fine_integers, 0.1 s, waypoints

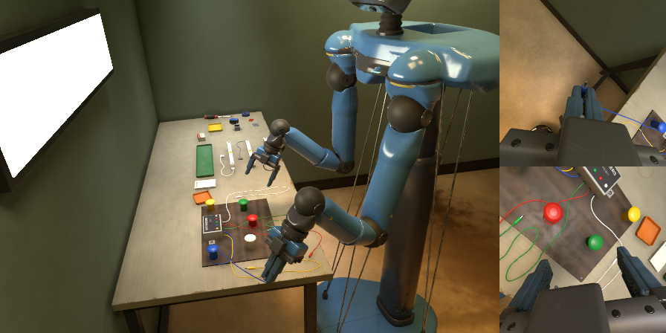R 417 -241 947, 43 -3 -90, 71 -60 36, 94. L 535 370 1001, 53 8 -85, 46 -86 20, 7. Base. Camera 695 1098 1706, -16 -87 -46, -97 22 -7
41747,-24104,94719,25659,12641,5603,9400,53501,37023,100122,28501,7985,8484,710,0,0,0

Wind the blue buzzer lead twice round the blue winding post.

41802,-24025,94664,25674,12701,5610,9400,52956,41036,102322,29708,5139,8971,0,43,0,0
